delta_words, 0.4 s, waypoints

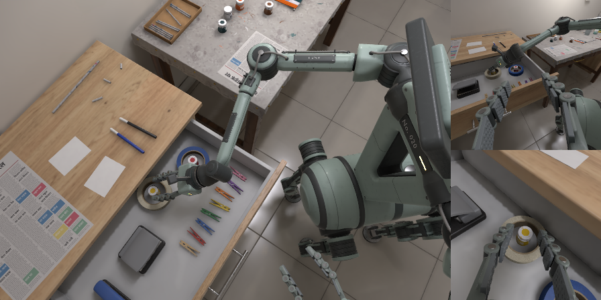R -210 991 258, -78 62 -3, -4 0 100, 46. L 163 757 25, -46 35 82, 82 -20 54, 59. Camera 1065, 0 93 36, 100 0 0

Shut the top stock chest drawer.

R right 36 up 134 away 18 ccw 3 tipright 1 L left 65 down 124 away 27 tipnear 14 ccw 12 tipright 4 close 59
